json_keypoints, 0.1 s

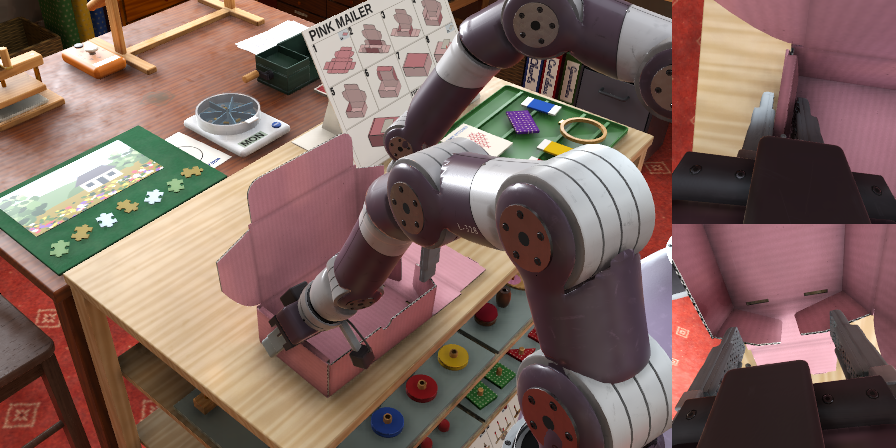R 477 -117 882, 1 0 -100, 100 -6 1, 89. L 529 111 837, 55 10 -83, -7 -98 -17, 22. Base. Camera -49 641 1689, 51 -58 -63, -75 -66 0
{"right": {"points": [476.4, -116.6, 1002.1, 422.8, -113.5, 881.8, 531.4, -119.6, 882.5]}, "left": {"points": [462.9, 98.6, 936.2, 527.3, 90.5, 833.1, 530.4, 131.7, 840.3]}, "base": [0.0, 0.0, 0.000]}

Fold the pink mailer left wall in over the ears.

{"right": {"points": [475.6, -116.9, 995.5, 421.7, -113.6, 875.3, 530.5, -119.6, 875.7]}, "left": {"points": [463.0, 97.0, 932.5, 527.6, 93.3, 829.7, 530.2, 129.7, 836.7]}, "base": [0.2, 0.0, 0.000]}
